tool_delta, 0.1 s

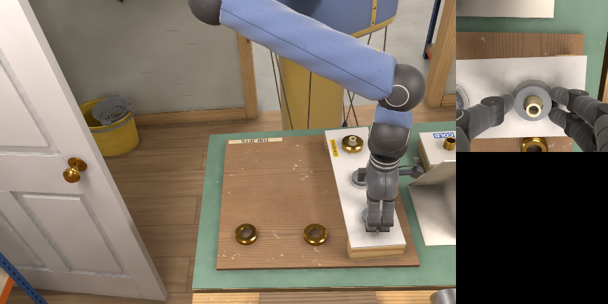R 239 901 641, -1 100 1, -9 0 -100, 45, tips 0 -34 177, 15 32 178, -15 33 178. Base. Camera 1880, -9 71 70, 99 13 0

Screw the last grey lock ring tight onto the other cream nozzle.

R500499501500500472507t500496500i500504500m500505500 B500500500
